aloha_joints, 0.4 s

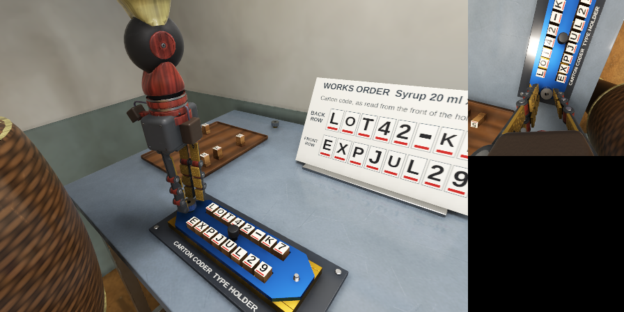R joints 36 24 35 120 4 1 56, 316 -209 64, 0 0 -100, -99 10 0, 32. Torso joints 400. Base. Camera -24 -451 370, 81 33 -49, 32 -94 -9
[0.636, 0.420, 0.606, 2.101, 0.065, 0.014, 0.974, 0.24, 0.400, 0.000, 0.000, 0.000]

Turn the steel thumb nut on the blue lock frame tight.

[0.633, 0.455, 0.556, 2.133, 0.046, -0.004, 0.988, 0.27, 0.400, 0.000, 0.000, 0.000]
